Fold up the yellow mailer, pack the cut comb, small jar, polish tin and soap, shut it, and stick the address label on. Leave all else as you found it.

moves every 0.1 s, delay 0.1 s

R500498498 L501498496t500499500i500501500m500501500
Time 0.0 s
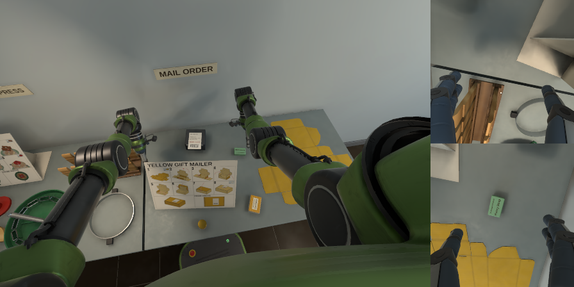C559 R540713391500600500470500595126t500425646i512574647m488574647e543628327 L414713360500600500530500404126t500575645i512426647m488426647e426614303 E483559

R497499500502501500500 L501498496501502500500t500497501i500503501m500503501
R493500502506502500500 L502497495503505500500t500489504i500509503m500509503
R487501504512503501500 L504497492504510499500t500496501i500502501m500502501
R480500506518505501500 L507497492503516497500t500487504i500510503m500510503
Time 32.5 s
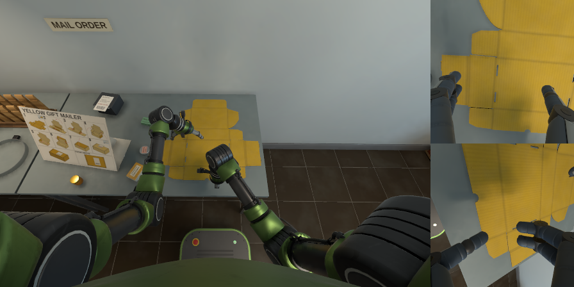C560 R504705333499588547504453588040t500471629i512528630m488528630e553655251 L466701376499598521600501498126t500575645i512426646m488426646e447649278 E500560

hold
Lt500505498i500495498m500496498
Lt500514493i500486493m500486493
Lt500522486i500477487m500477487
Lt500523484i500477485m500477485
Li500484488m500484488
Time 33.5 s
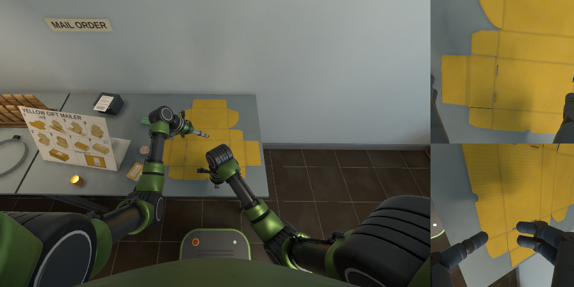C560 R504705333499588547504453588040t500471629i512528630m488528630e553655251 L466701376499598521600501498126t500603627i512398629m488398629e447649278 E500560

R501517497 L501523499
R502529495500499499500 L502540498
R503537494500499498500 L502552499
R503538494 L503557498
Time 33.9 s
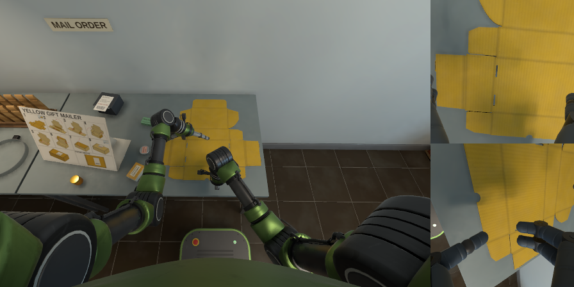C560 R504712332499588547503453588040t500471629i512528630m488528630e554655250 L466710376499598521600501498126t500603627i512398629m488398629e447649279 E500560

R503534495500500498500 L502555499
R501522496 L502544499
R501511497 L501532499
R500503498 L501520498
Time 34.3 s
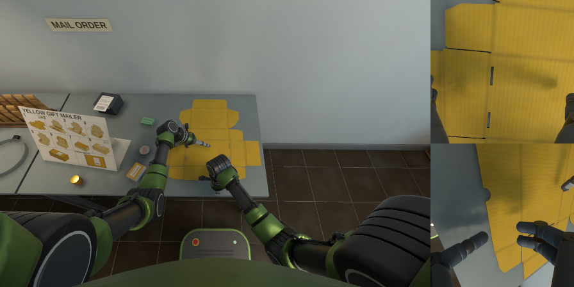C560 R505723330501588547502453588040t500471629i512528630m488528630e554655249 L467728376499598520600501498126t500603627i512398629m488398629e447648282 E500560

L500511499
L500508498
hold
hold
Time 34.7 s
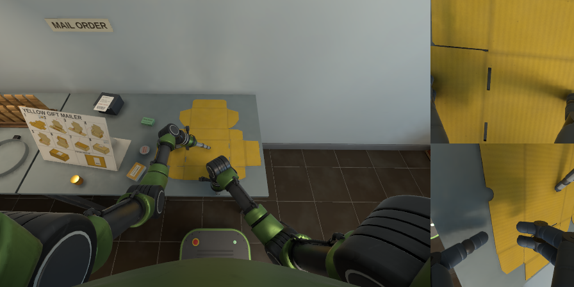C560 R505723331501588547502453588040t500471629i512528630m488528630e554655251 L467731377499598521600501498126t500604626i512398629m488397628e447647285 E500560

R500500501
Lt500499501m500501501
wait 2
R500500501 Lm500502502
hold
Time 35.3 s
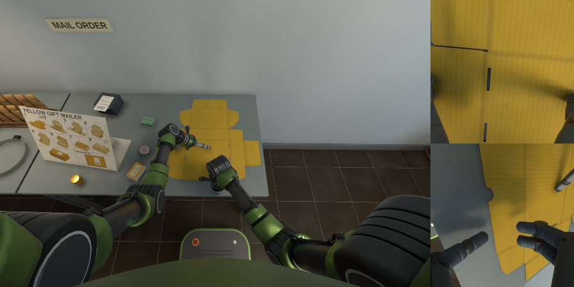C560 R505723331501588547502453588040t500471629i512528630m488528630e554655251 L467731377499598521600501498126t500604626i512398629m488396627e447647285 E500560

Lt500498502m500503502
hold
Lm500504503
hold
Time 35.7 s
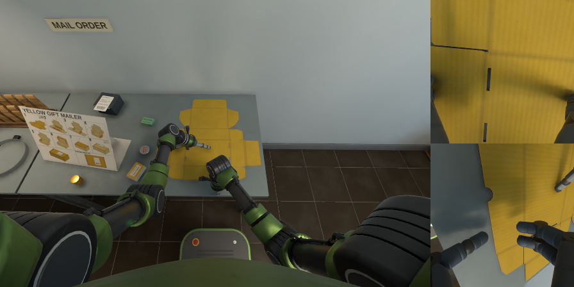C560 R505723331501588547502453588040t500471629i512528630m488528630e554655251 L467731377499598521600502498126t500605625i512398629m488397628e447647285 E500560

Lt500497503
R501499497 L501507495t500496503
R503499492 L503506489
R505499484 L505506481t500496503
R508500475 L508507470
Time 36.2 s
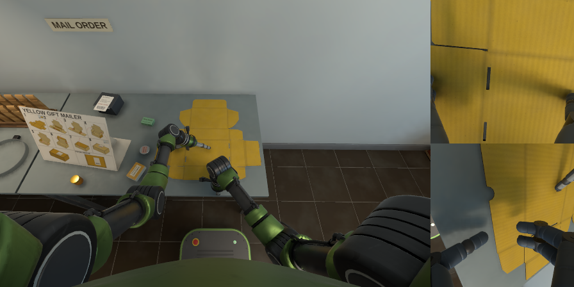C560 R506723329501588547502453588040t500471629i512528630m488528630e555655248 L467731375499598521600501498126t500602627i512398629m488397628e447648282 E500560

R510500469 L510507462m500504503
R511500466 L512507458
R512499466 L512507457
R512499467 L512507458m500505504
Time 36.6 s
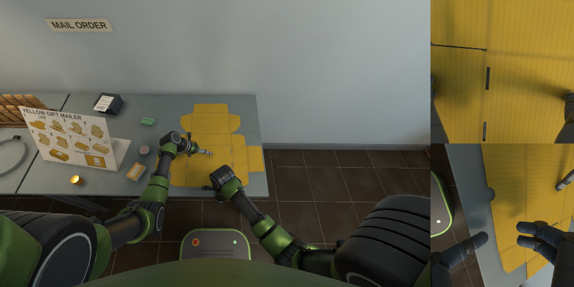C560 R509723319501588547502453588040t500471629i512528630m488528630e560655242 L471731365499598522600501499126t500602627i512398629m488396628e448651273 E500560

R511500467 L512507459t500499501
R511500467 L512507459
R510500470 L511507462m500506505
R508500475 L509507467t500499501
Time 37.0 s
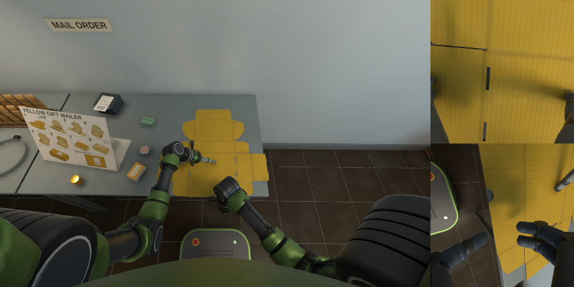C560 R513723308501588547502453588040t500471629i512528630m488528630e567654234 L475731353499598521600501499126t500603627i512398629m488396627e448654260 E500560

R505500483 L506507476
R503500491 Lm500507505
hold
L500507494
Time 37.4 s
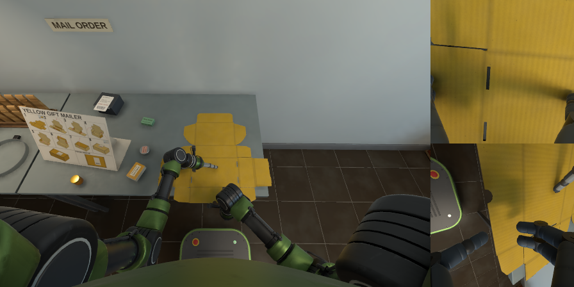C560 R514723303501588547502453588040t500471629i512528630m488528630e572652230 L476731348499598522600501499126t500604626i512398629m488397628e447655253 E500560

hold
Lt500497502
hold
L500507494m500507505
R500506500500499500500 L499507494499500500500
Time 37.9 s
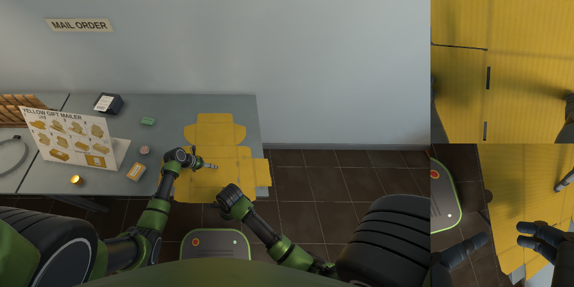C560 R514723302501588547502453588040t500471629i512528630m488528630e572652230 L477731347499598522600501499126t500602627i512398629m488397628e447655253 E500560

R501513501
R502520504
R502523508500499500500 Lt500499501
R502517514
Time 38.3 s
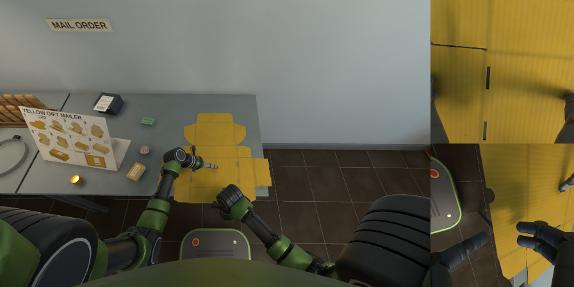C560 R515727303501588547501453588040t500471629i512528630m488528630e571653230 L477731347499598521600501499126t500602627i512398629m488397628e447655253 E500560

R501508518 Lt500499501
R500495516 L500507494
R500486509501500500500
R500477503503500500500t500501500i500499500m500499500
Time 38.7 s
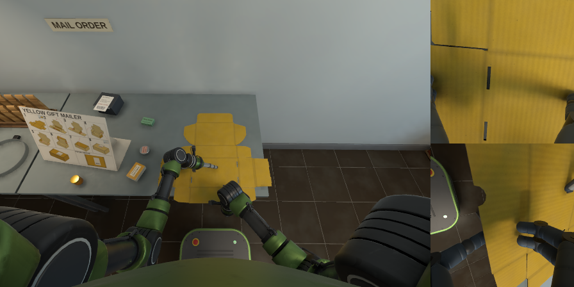C560 R515730309500588547500453588041t500470629i512528630m488528630e568654232 L476731347499598521600502499126t500604626i512398629m488398628e447655253 E500560

R500472500503500500500t500501500i500497500m500497500
R500468505503500500500t500506498i500497499m500497499
R500466513t500512495i500493498m500493498 Lt500497503
R500469522t500519490i500489496m500489496
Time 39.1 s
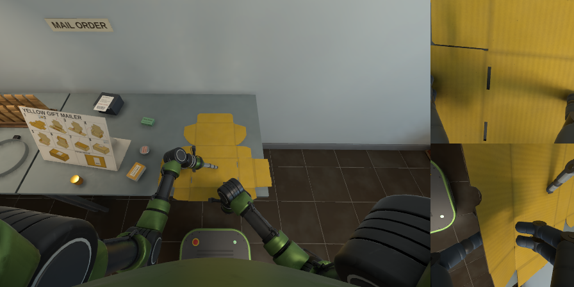C560 R515722310500587550500450587041t500469630i512526630m488526630e569653231 L476731347499598521600502499126t500604626i512398629m488398628e447655253 E500560

R500475530t500519489i500489495m500489495 Lt500496503m500507505
R499484536t500513492i500493497m500493497
R500493540t500510497i500493499m500493499
R500501542t500491508i500506505m500506505 Lt500496503
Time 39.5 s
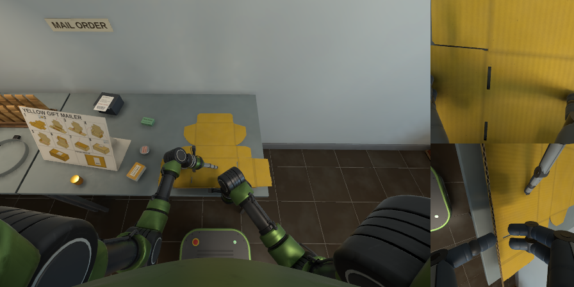C560 R515713319500586550500450586014t500485622i512515626m488515626e564654235 L477731347499598521600502499126t500603626i512398629m488398629e447655253 E500560

R500507541t500488510
R500511534t500486509
R500512526t500490505 Lt500497502
R500508515t500494503
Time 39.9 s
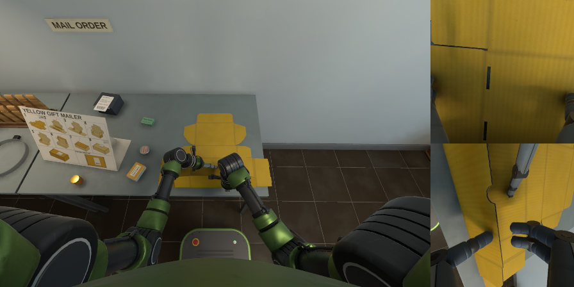C560 R515715333500587550500450587027t500476630i512520630m488520630e557655245 L477731347499598521600501499126t500603627i512398629m488398628e447655253 E500560

hold
Rt500499501 Lt500498502
R500503501t500501500
Rt500502500
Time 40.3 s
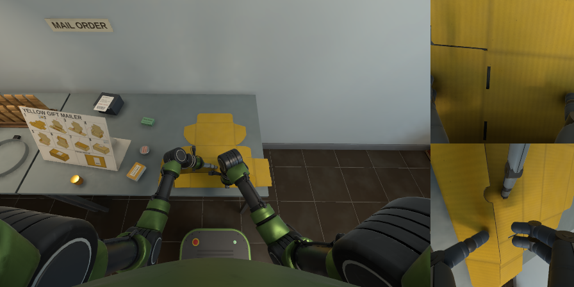C560 R515716336500587550500450587032t500472632i512521630m488521630e556655248 L477731347499598521600501499126t500603627i512398629m488398628e447655253 E500560

Rt500503499
Rt500504499
Rt500503499
R500501500t500505498i500498500m500498500
R500501497500500501500t500507497i500496499m500496499 Lt500496504
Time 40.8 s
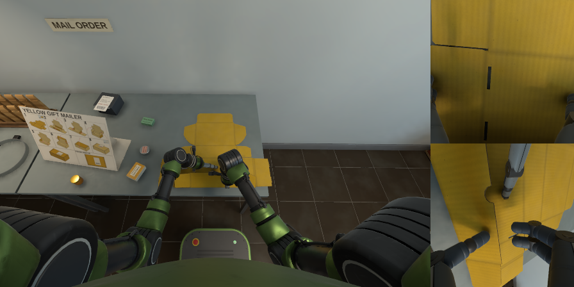C560 R515716336500587549500451587031t500473631i512521630m488521630e556655248 L476731347498598521600502499126t500604626i512398629m488398629e447655253 E500560

R499501490497499502500t500510495i500494498m500494498 Lt500495504
R500501482494498505500t500509496i500494498m500494498 Lm500506504
R500502479492496510500t500500502i500502501m500502501
R501504479490495515500t500497504
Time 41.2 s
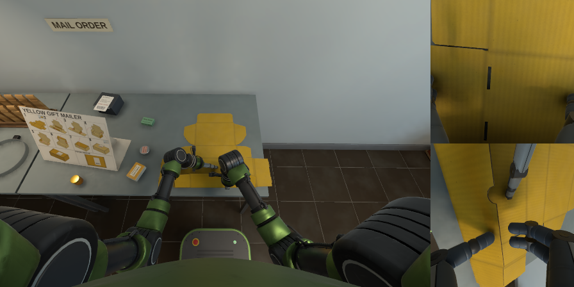C560 R515716333498588547500453588017t500482626i512516629m488516629e556655246 L477731347498598521600502499126t500603626i512398629m488398629e447655253 E500560

R500505481489493518500t500495505
R500506483489493519500t500498502i500500501m500500501
R500506484489493518500t500503498i500497499m500497499
R500505485491493517500t500504497
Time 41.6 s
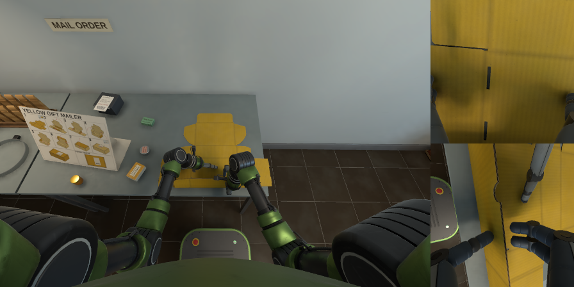C560 R515718326477591535502465594023t500479630i512519631m488519631e558655243 L477731347499598521600501499126t500603627i512398629m488398629e447655253 E500560

R499502488494495513500t500504498i500497499m500497499
R499499492497498508500t500503499
R500498494t500503499i500498499m500498499 Lm500505504
R500497496500500501500t500503499i500497499m500497499
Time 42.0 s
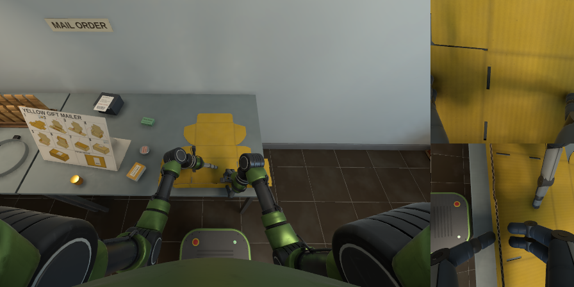C560 R514719321460588525501473596016t500483628i512516630m488516630e558655241 L477731347499598521600501499126t500603627i512398629m488398629e447655253 E500560

R500497497t500504498
R500496498501500500500i500497500m500497500
Rt500504499i500497500m500497500
Rt500504499i500497500m500497500 Lm500507505
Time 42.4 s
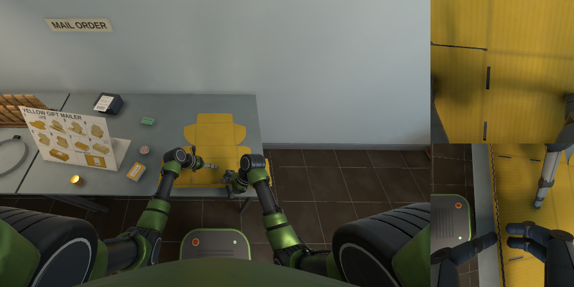C560 R514718320459588525501473596010t500486627i512513629m488513629e558655240 L477731347499598521600501499126t500603627i512398629m488397628e447655253 E500560

Rt500505499i500497499m500497499
Rt500505498i500496499m500496499
Rt500505498i500496499m500496499
Rt500505498i500496499m500496499
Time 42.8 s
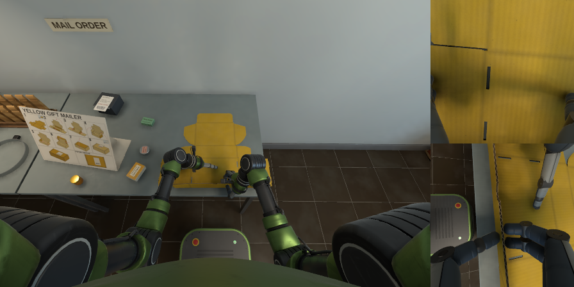C560 R514718320459588525501473596002t500490626i512509628m488509628e558655240 L477731347499598521600501499126t500603627i512398629m488397628e447655253 E500560

Rt500506498i500496499m500496499
R500500500t500506497i500495498m500496499 Lt500497502m500507505
R500503500t500507497i500494498m500496499 L499507495
R499505500499499500500t500507496m500495498 L499505495
R500506500498499500500t500508496i500493497 L499498495
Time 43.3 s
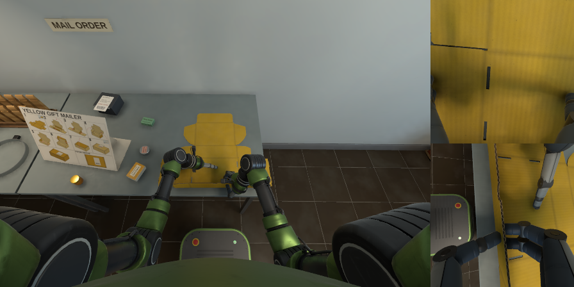C560 R514718320459588526501473596000t500491626i512508628m488506628e558655240 L477731347499598521600501499126t500602627i512398629m488397628e447655253 E500560

R500506500i500492497m500494498 L499489495
L499476496t500499501
R500505499t500508496i500491496m500494497 L500466499t500502499
L500466500t500503498m500496498
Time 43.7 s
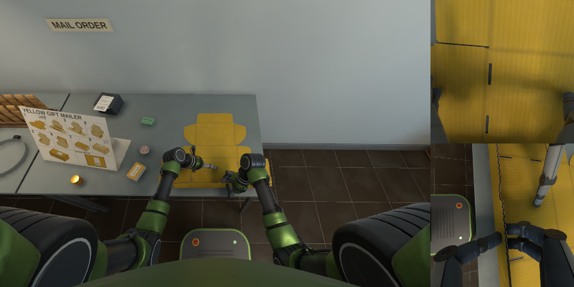C560 R515718321459588524501474597000t500493625i512508629m488506628e558655241 L477728346499598521600501499126t500599629i512398629m488403632e447655251 E500560

L500473499t500503498m500494496
Ri500490495m500493496 L500484499
Rt500509495m500492496
hold
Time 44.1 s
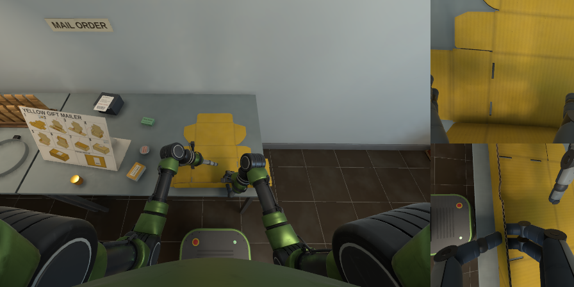C560 R514718321459588524501474597000t500493625i512508628m488506628e558655241 L476718346499598521600501499126t500603627i512398629m488399630e447655250 E500560

R500505499t500510495i500489495 L500500500
hold
Rt500510494i500488494m500491495
hold
L500500500
Rt500512494i500487493m500490495
hold
Rt500512493i500486492m500489494 L500501500
hold
Rt500513492m500488493 L500500500
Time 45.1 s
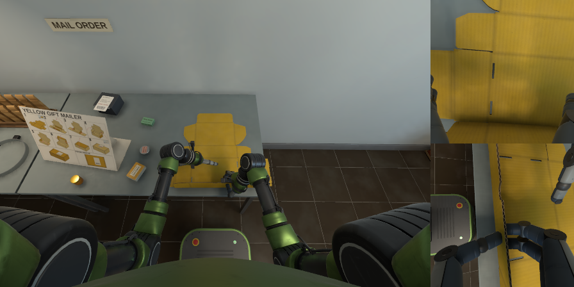C560 R514718321459588524501474597000t500493625i512508628m488506628e558655241 L477718346499598521600501499126t500603627i512398629m488398629e447655250 E500560

hold
Ri500485491 Lt500498501i500501501m500501501
Lt500492506i500508506m500507506
Lt500483513i500518513m500517513
Lt500477515i500524515m500524515
Lt500479512i500521512m500522512
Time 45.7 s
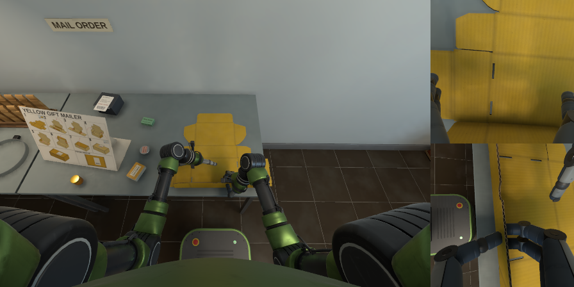C560 R514718321459588524501474597000t500493625i512508628m488506628e558655241 L476717346499598521600501499126t500592636i512409637m488408637e447655250 E500560

Lt500487507
hold
hold
hold
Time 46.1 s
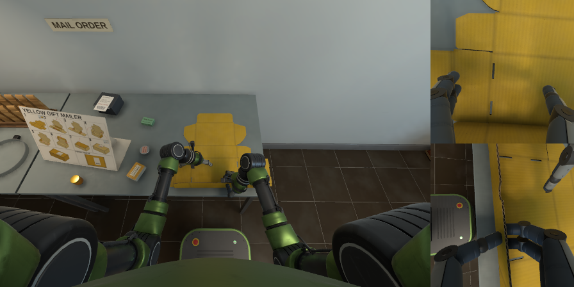C560 R514718321459588524501474597000t500493625i512508628m488506628e558655241 L476717346499598521600501499126t500576645i512425646m488426646e447655250 E500560

L497496498t500497501i500504501m500503501
L494490496499500499500t500489504i500509503m500508503
L489483492498500499500t500495500i500506500m500505500
L486478490498500498500
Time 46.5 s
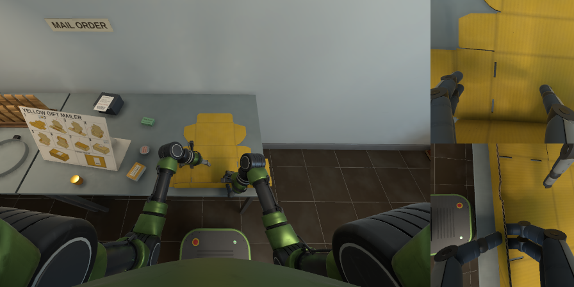C560 R514718321459588524501475597000t500493625i512508628m488506628e558655241 L475715345500598520600501499122t500570647i512431648m488430648e446655249 E500560

L484475489497500498500t500500498i500502499m500501499
L483474489497500498500t500498499i500504499m500503499
L483473489497500498500t500496500m500504500
L483475488497500499500t500496500i500505500m500504500
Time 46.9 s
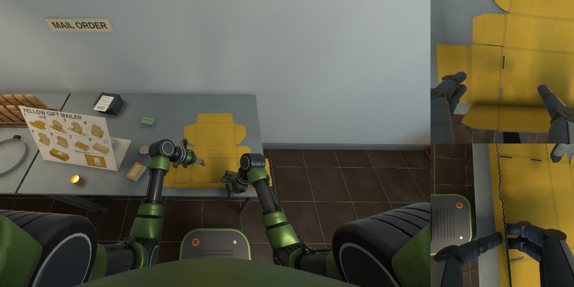C560 R514718321459588524501474597000t500493625i512508628m488506628e558655242 L469706341503599517600498499114t500567646i512436647m488435647e446655246 E500560

Rt500513493i500485490m500487492 L483479487497500499500t500496500i500504500m500504500
L484486485497500498500t500496500i500506500m500504500
L484495482t500496500m500504500
L485502480498500498500t500496500i500505500m500504500
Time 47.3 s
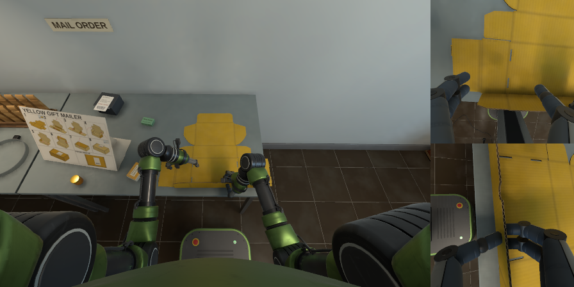C560 R514718321459588524501475597000t500493625i512508628m488506628e558655241 L464700337504599514600496499105t500562646i512441646m488439647e446655244 E500560

L486505478498500498500t500496500i500504500m500504500
L486507478498500497500t500496500i500506500m500504500
L486507478t500496500m500504500
L485507479499500498500t500496500i500506500m500505500
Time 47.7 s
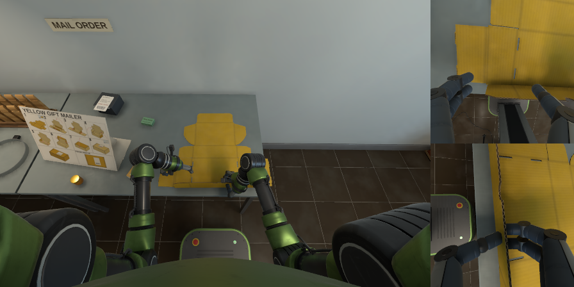C560 R514718321459588524501474597000t500493625i512508628m488506628e558655242 L459702329507599512600493499095t500557646i512447646m488443647e447655238 E500560

L485507478499500498500t500496500m500505500
L485507478498500497500t500492500i500506500m500505500
L486507478t500496500m500505500
L486507479498501497500t500493500i500506499m500505500
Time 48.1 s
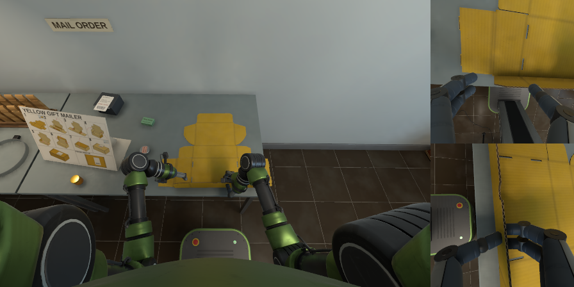C560 R514718321459588524501474597000t500493625i512508628m488506628e558655242 L454704321511599511599489499083t500551646i512453646m488449647e449654233 E500560

L487508480i500504498m500505500
L487509481499500498500i500506495m500505500
L491512485499500499500t500496497m500505498
L494514491t500496495i500504493m500505496
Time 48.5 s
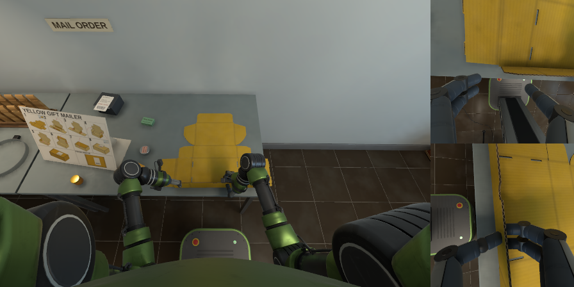C560 R515718321459588524501474597000t500493625i512508628m488506628e558655242 L449708314514599509599486499070t500545645i512461642m488456646e453653228 E500560

L498517496t500495493i500503494m500505493
L499518499t500495493i500504493m500505493
L500519500t500495493i500503495m500504493
L500518501t500495493i500504494m500504493
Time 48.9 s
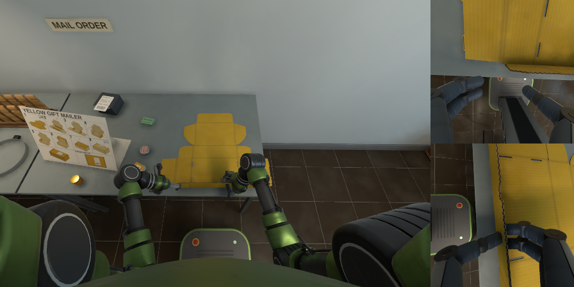C560 R514718321459588524501474597000t500493625i512508628m488506628e558655242 L448714313514599509599486498057t500538637i512466634m488463638e453653228 E500560

L500519500t500495493i500503496m500504493
L500519500t500495495i500505498m500505495
L500519500t500495497m500505497
Rt500512494i500484490m500487491 L500518502t500499500i500501500m500501500
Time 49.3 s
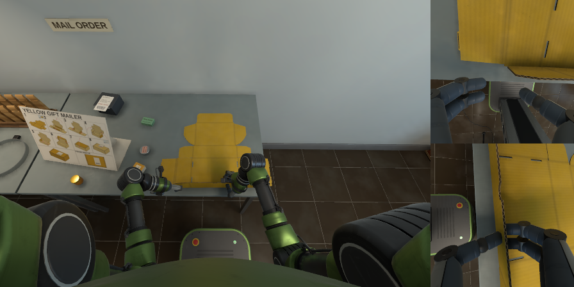C560 R514718321459588524501474597000t500493625i512508628m488506628e558655242 L448721313514599509599486499046t500532630i512470631m488469631e453653229 E500560

L498515508t500493497i500505498m500505498
L495511516t500498500i500501500m500503500
L495506527t500494498i500504499m500505498
L498502536t500501501i500499501m500501500
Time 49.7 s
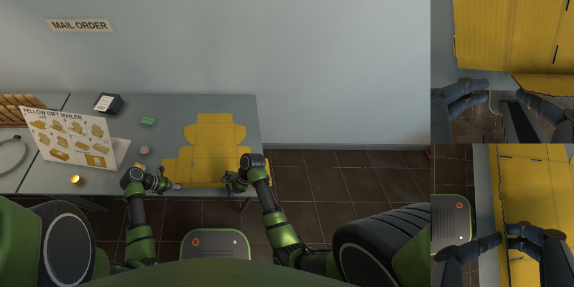C560 R514718321459588524501474597000t500493625i512508628m488506628e558655242 L447725316514599509599486499039t500528629i512473630m488472630e452654232 E500560

L507500540m500499500
L516499539
L527499532
L535499524t500501500
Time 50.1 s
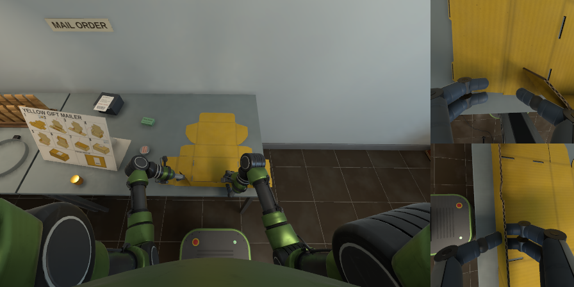C560 R515718321459588524501474597000t500493625i512508628m488505628e558655241 L451725330514599509599486498040t500529630i512472631m488472630e447655244 E500560

L540499512
L542499500
L540499487
L535500478
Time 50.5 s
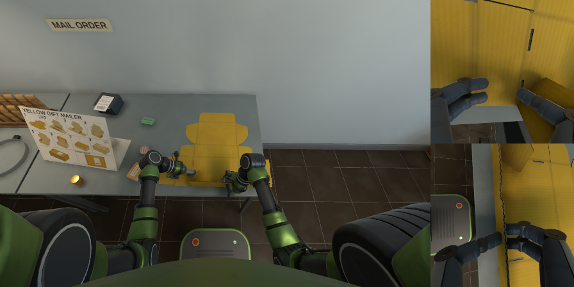C560 R514718321459588524501474597000t500493625i512508628m488505628e558655241 L465725332513599508599487499040t500529630i512472631m488472630e446655244 E500560

L526500475
L517499478
L509499486
L504500493
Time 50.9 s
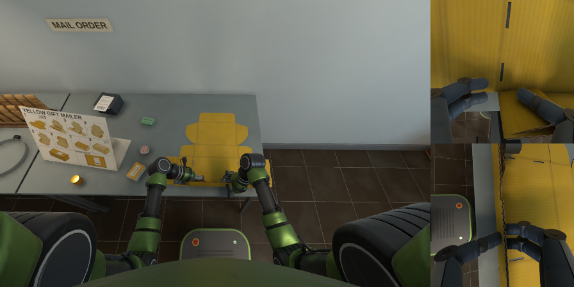C560 R515718321459588524501474597000t500493626i512507628m488506628e558655241 L472724325513599509599487499040t500529629i512472631m488472630e446655236 E500560

hold
hold
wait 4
L499500502
L496500507
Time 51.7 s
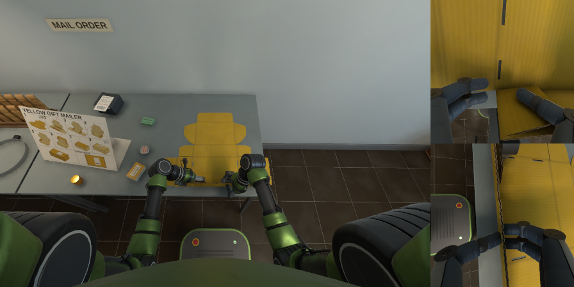C560 R515718321459588524501474597000t500492626i512507628m488506628e558655241 L472725325514599509599486499040t500529629i512472631m488472630e446655236 E500560

L489501517
L481501525
L469500527500500500500
L459500524t500501501i500499500
